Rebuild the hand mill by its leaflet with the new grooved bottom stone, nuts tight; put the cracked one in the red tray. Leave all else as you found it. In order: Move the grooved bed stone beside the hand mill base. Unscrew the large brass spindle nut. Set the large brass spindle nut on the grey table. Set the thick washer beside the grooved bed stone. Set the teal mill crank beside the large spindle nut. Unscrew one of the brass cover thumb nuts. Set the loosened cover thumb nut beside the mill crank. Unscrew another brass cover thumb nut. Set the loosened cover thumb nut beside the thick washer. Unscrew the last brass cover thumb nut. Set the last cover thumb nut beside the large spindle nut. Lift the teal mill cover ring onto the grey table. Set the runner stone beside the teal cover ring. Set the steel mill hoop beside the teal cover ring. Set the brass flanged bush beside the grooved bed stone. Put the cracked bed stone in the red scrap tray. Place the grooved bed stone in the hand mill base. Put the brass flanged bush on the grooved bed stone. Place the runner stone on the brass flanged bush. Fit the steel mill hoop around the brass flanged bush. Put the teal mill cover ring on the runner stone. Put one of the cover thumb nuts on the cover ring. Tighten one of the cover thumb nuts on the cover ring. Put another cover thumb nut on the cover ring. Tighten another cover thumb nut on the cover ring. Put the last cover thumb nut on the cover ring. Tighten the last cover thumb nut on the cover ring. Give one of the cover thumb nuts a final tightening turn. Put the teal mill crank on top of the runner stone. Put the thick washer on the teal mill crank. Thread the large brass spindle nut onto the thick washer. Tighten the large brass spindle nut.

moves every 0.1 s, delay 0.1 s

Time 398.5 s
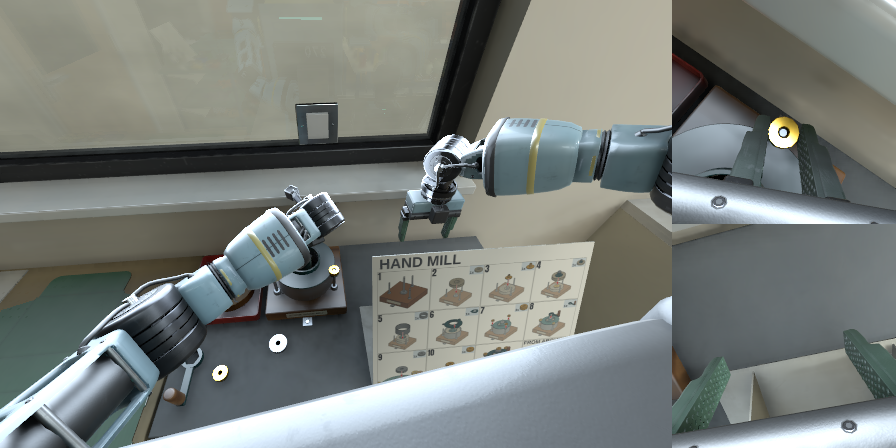C545 R555619361500600500600500508098e607538311 L478631373470580552586500550023e443585288 E488545

L500500499500499500500
L500500499500503500500
L500500500500518500500
L501500501500535500490
L501500501500546500500e448504492
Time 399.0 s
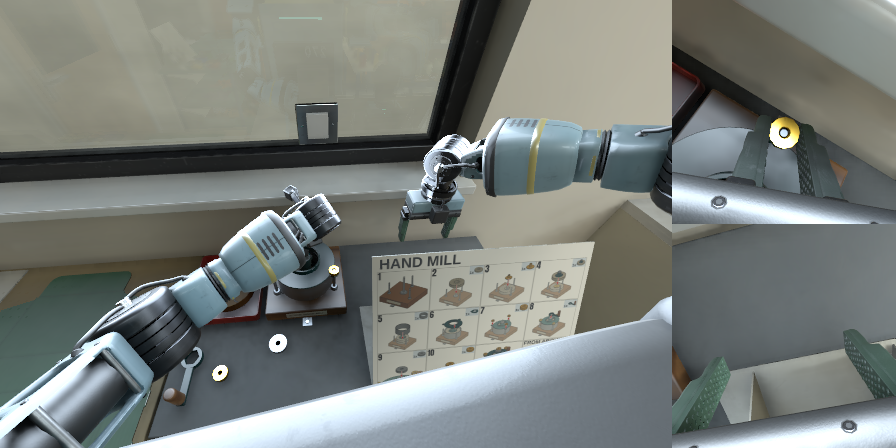C545 R555619361500600500600500508098e607538311 L479631373483580558596500527023e434588286 E488545

L501500500500548500500
L501500500500540500500
L500499500501531500510
L500499500501517500509
hold
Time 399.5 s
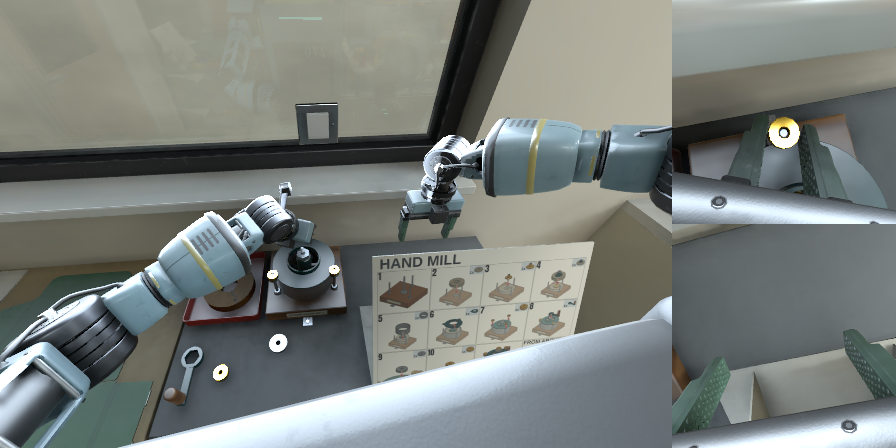C545 R555619361500600500600500508098e607538311 L479631373521580557593500465032e417586284 E488545

hold
L500500500500497500500
L499501500499482500500e511501503
L500501500499466500500
L500500500500455500500
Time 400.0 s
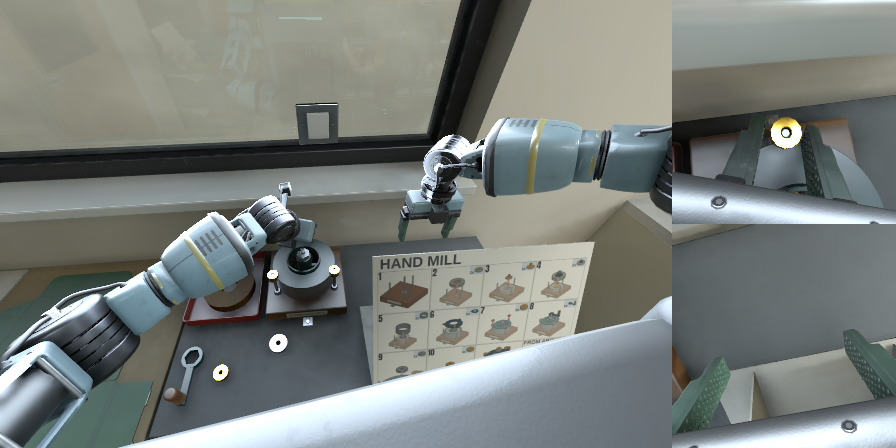C545 R556619361500600500600500508098e607538311 L479631373507580560599500488032e422587285 E488545

L500500500500451500500
L499499499500458500500
L499499499500468501484
L499500499500482501500
hold
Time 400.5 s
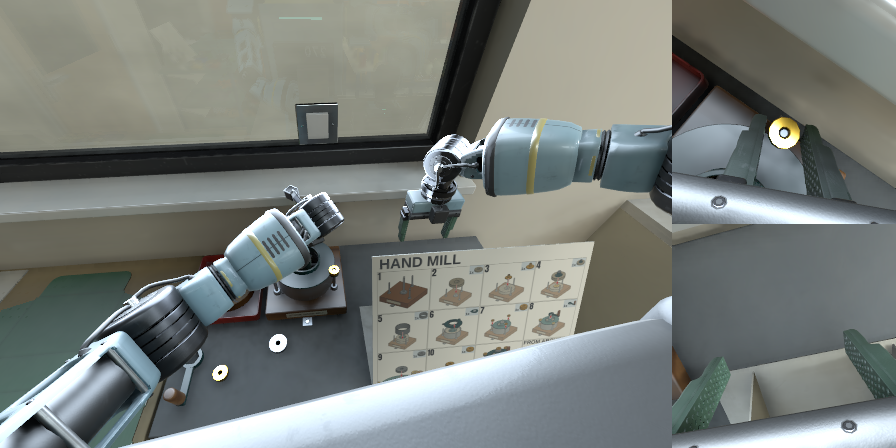C545 R555619361500600500600500508098e607538311 L478631373469580552586500551023e444586287 E488545

hold
L500500500501504500500
L500500501501519500500e473504498
L500500501500535500490
L501500501500545500500
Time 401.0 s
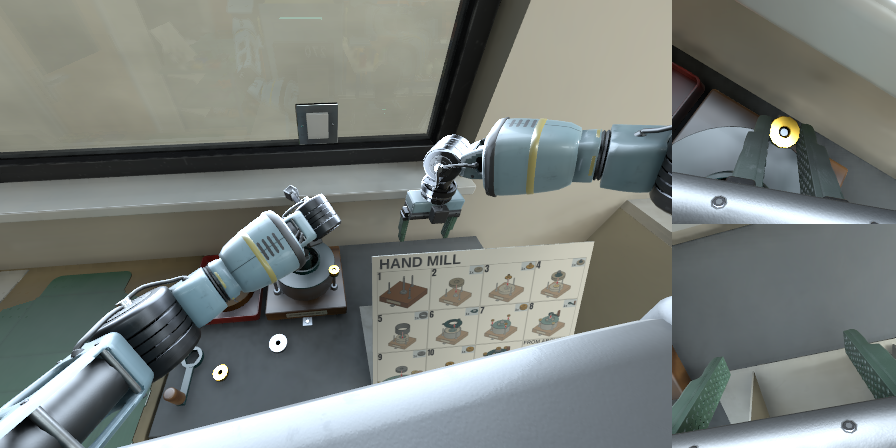C545 R555619361500600500600500509098e607538311 L479631373484580558596500527023e434587287 E488545

L501500501500548500500
L501500501501541500500e462494495
L500500501501530500510
L500499501501517500509
hold
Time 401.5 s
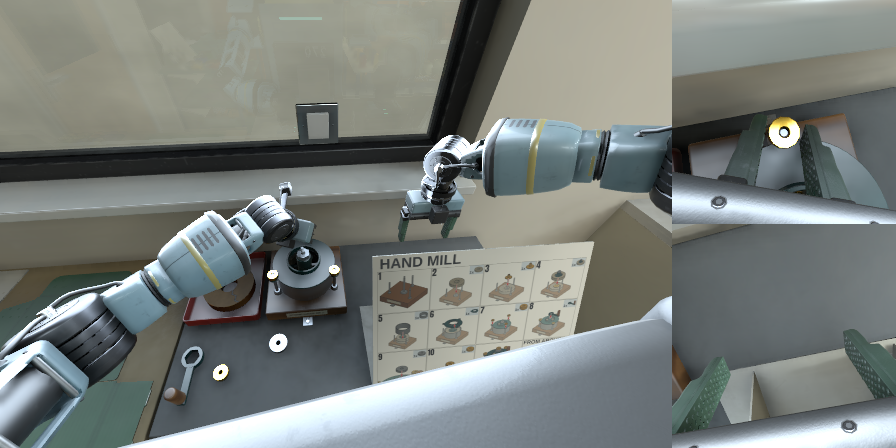C545 R555619361500600500600500508098e607538311 L479631373521580557593500464032e417586284 E488545

hold
L500500500500497500500
L500501500499482500500
L500501500499465500500
L500500500500455500500
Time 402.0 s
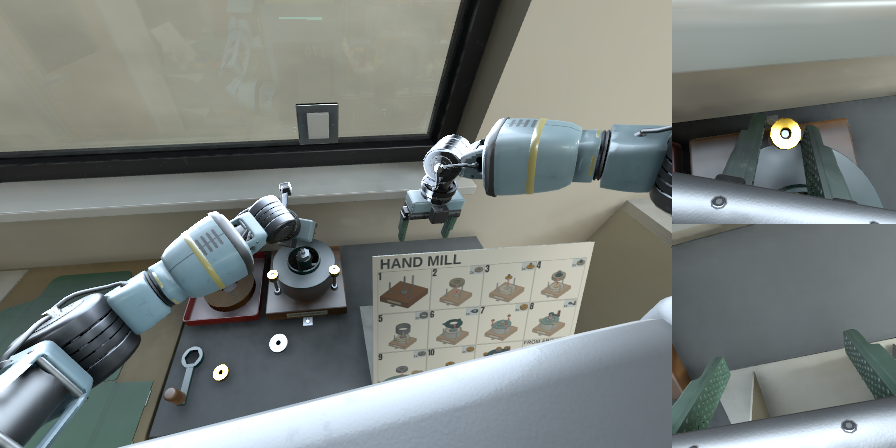C545 R556619361500600500600500508098e607538311 L479631373507580559599500489032e423587285 E488545

L499500499501452500500
L499500499501458500500e548494508
L499500498500468500500
L499499499500482501500
hold
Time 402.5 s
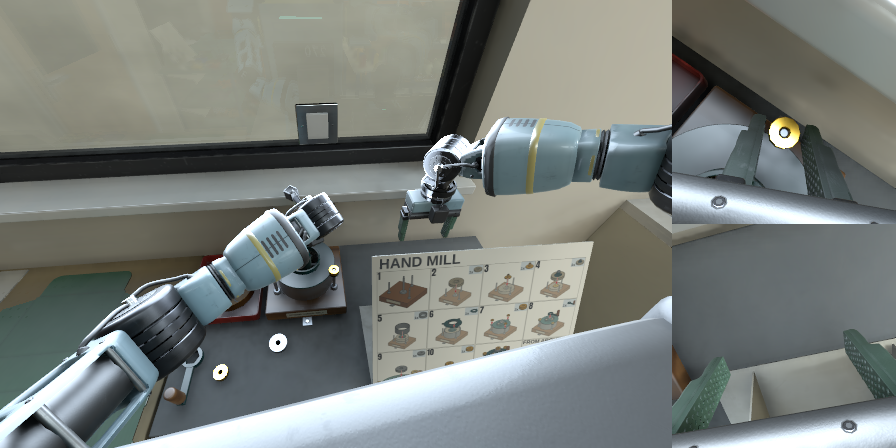C545 R555619362500600500600500508098e607538311 L478631373470580552586500551032e443586288 E488545

hold
hold
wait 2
L500500500500500500484
L500500501500503499500
L501500502499518499500
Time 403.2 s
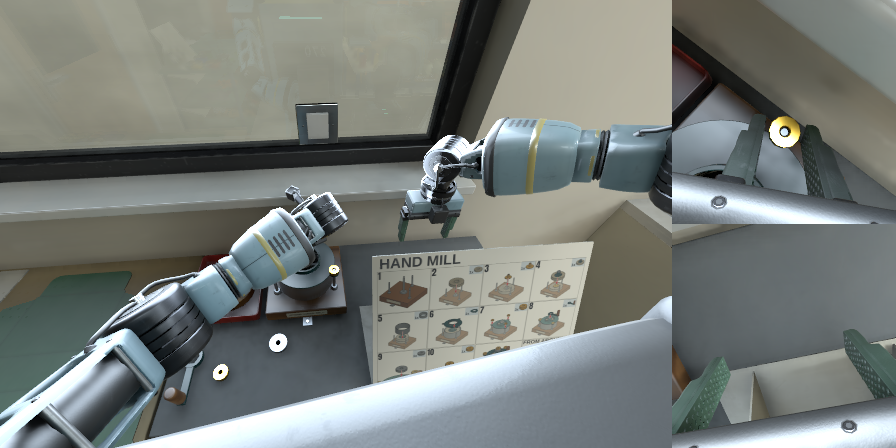C545 R555619362500600500600500508098e607538311 L478631373469580552586500551024e443586288 E488545

L501500502500535500500
L501500502501546500500e446505493
L501500502501549500500
L501500501500542500490
L501499501501531500510
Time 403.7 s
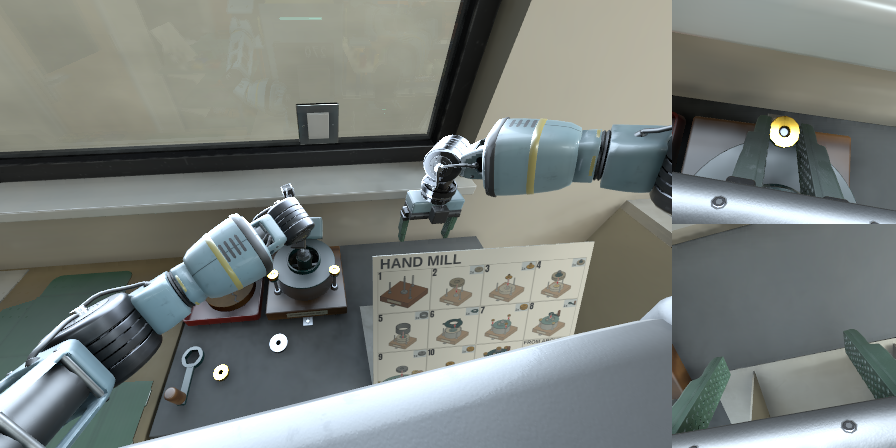C545 R556619361500600500600500508098e607538311 L479631373510580559599500483023e420587284 E488545

L500499502501516500509
hold
L500499502
hold
hold
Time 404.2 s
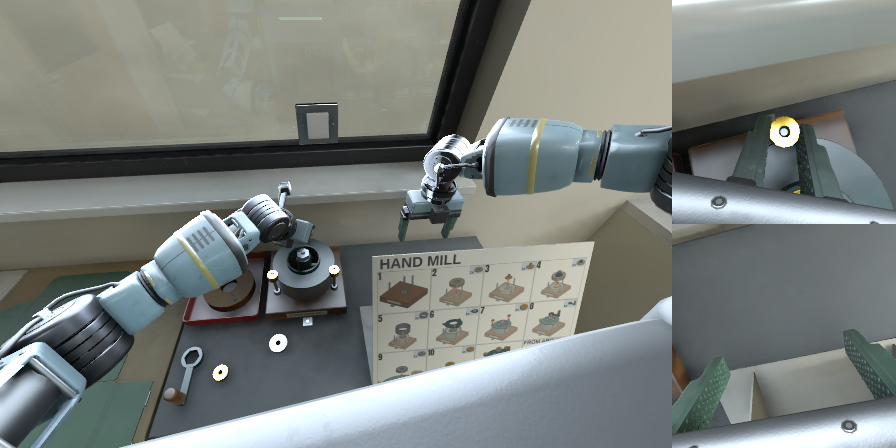C545 R555619361500600500600500508098e607538311 L479631373522580556593500464026e417586284 E488545

hold
hold
L500501499500497500500
L500501500499482500500
L500501500499465500500
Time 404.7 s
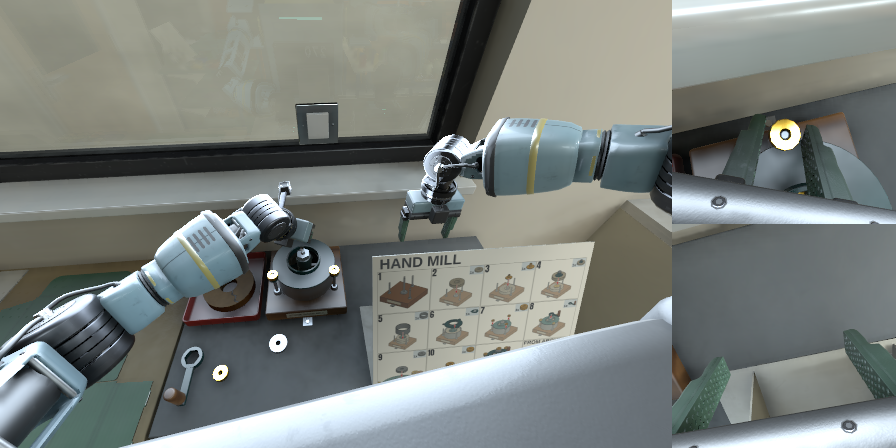C545 R555619361500600500600500508098e607538311 L479631373519580557595500469032e419587284 E488545

L500500500500455500500e540502507
L500499500500452500500
L500498499500459500500
L500500498500468501484
L499499499501482501500
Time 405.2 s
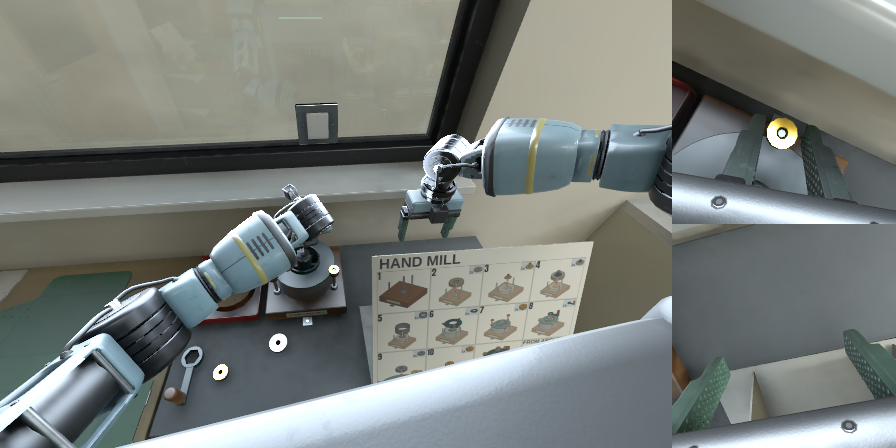C545 R555620362500600500600500508098e607539311 L479631373475580554591499542032e442586288 E488545

hold
L500499500
L500499500500503500500
L500499501500518500500
L501499502500536500490e454507495
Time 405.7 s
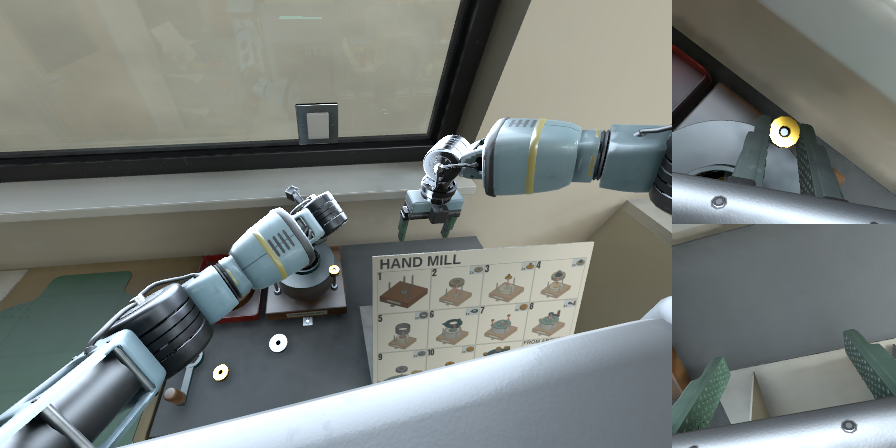C545 R555619361500600500600500508098e607538311 L478631373471580553588500548023e440587287 E488545

L501499502500547500500
L501499501500548500500
L501499501501540500500
L501499501501531499510e475492497
L501499501501517499509
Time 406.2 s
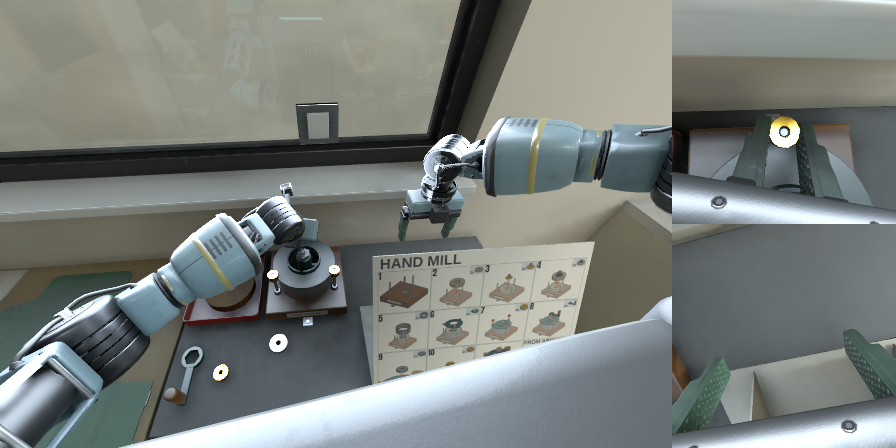C545 R555619361500600500600500508098e607538311 L479631373516580557596500473023e418586284 E488545

hold
hold
L499500500500496500500
L499500500500482500500
L500501500500465500500
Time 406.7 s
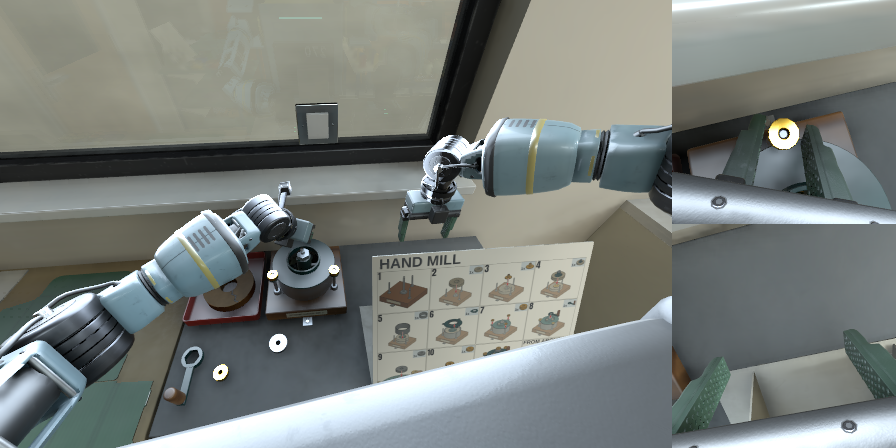C545 R555619361500600500600500508098e607538311 L479631373519580557595500469032e419587284 E488545

L500500500500455500500
L500499500500451501500e551498510
L500499499500458501500
L500499499500469500484
L499499499500483500500
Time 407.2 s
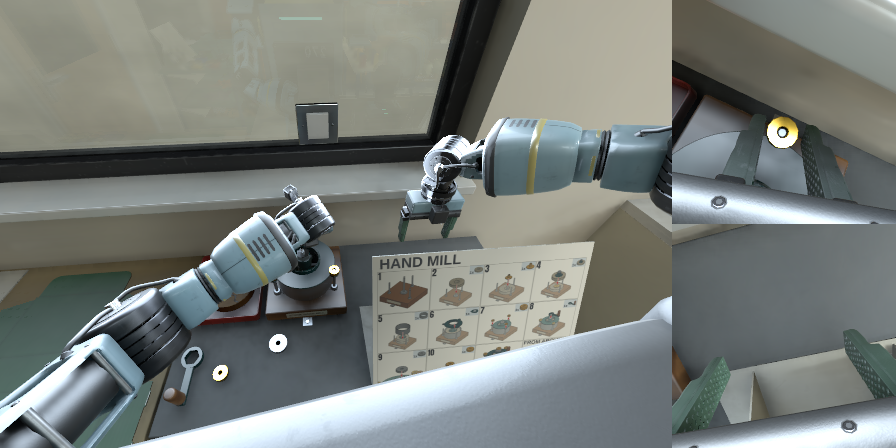C545 R555619361500600500600500508098e607538311 L479631373475580555591500542032e441586287 E488545

hold
hold
L501500500500503500500
L501500501500518500500
L501500501500536500490
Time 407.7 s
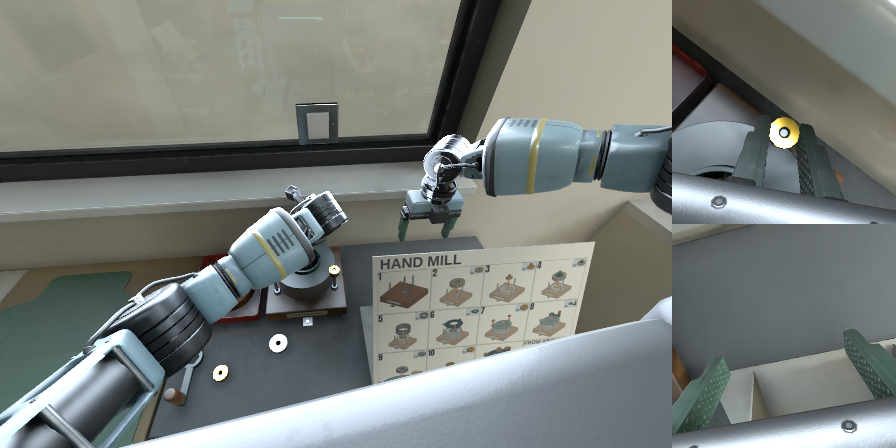C545 R555619361500600500600500508098e607538311 L478631373472580553588500548023e440587287 E488545

L501500501500546500500e447504492
L501500501500548500500
L501500501501541500500
L501500500501530500510
L501499501501517500509
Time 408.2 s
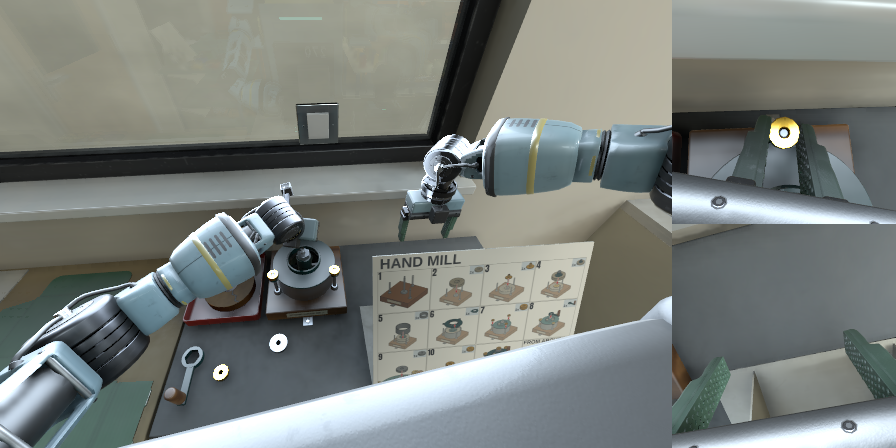C545 R555619361500600500600500508098e607538311 L479631373517580558596500473023e419587284 E488545

L500499501
hold
L499500500500497500500
L499501500500482500500
L500501500499465500500e526504505
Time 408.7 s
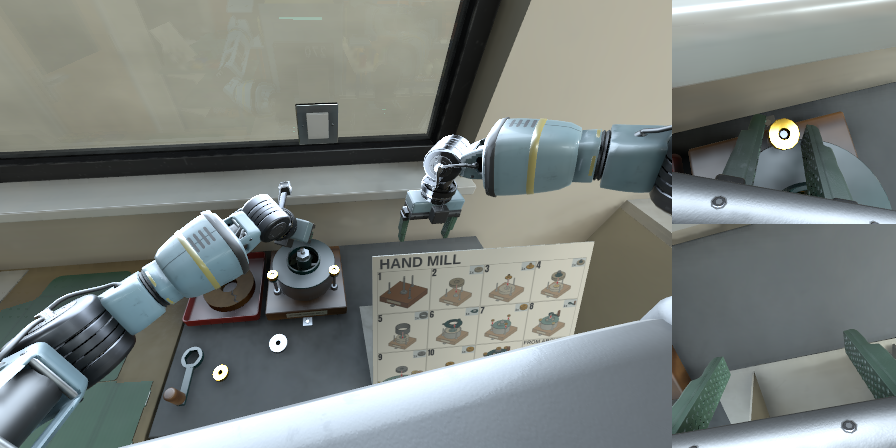C545 R555619361500600500600500508098e607538311 L479631373519580557595500468032e419587284 E488545

L501500500500454500500
L500499500500451500500
L500500499500459500500
L499499498500469501500
L499499499500483501500
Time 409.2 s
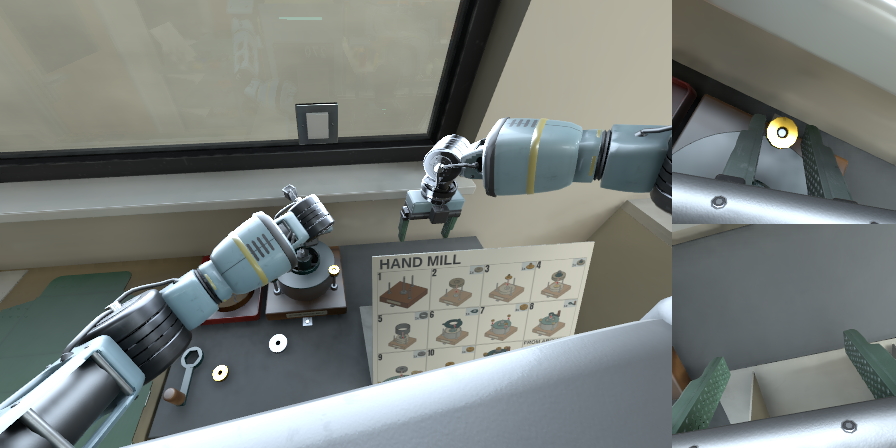C545 R555619361500600500600500508098e607538311 L479631373475580554591499542032e442587287 E488545

hold
L499500500500499500500
hold
L500500500500500500484
hold
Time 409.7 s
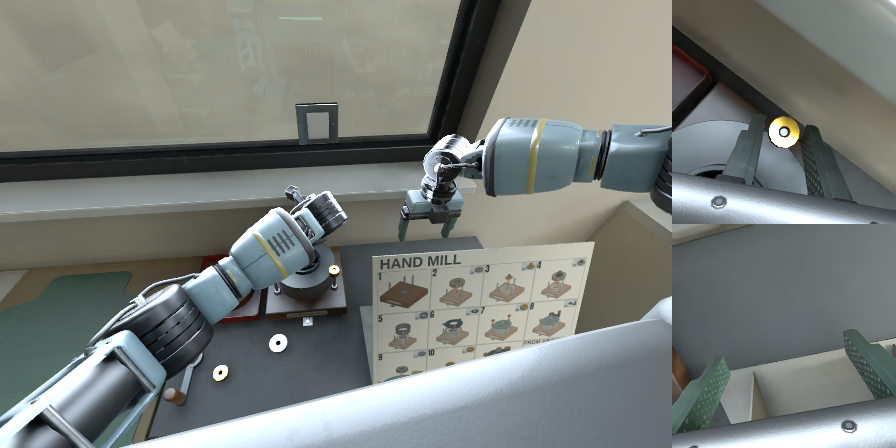C545 R555619361500600500600500508098e607538311 L479631373470580552586500551032e444586287 E488545

L500500500501503500500
L500500501501518500500e475504498
L500500501500535500500
L501500502500546500500
L501500501500548500490e451498492
